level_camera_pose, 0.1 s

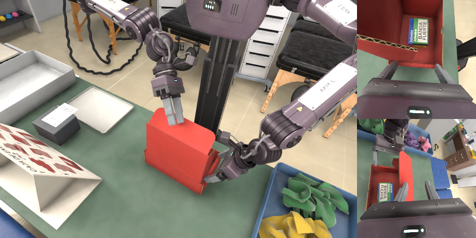R 21 454 430, 26 67 -70, -44 -56 -70, 45. L 163 641 398, -44 86 27, 53 0 85, 100. Base. Camera 1508, 4 72 69, 100 -6 0
R505613357526567430456444430045 L541660349456586527553500585100 B500500500

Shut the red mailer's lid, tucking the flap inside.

R508618362525567430457443430045 L541663350458587527553500585100
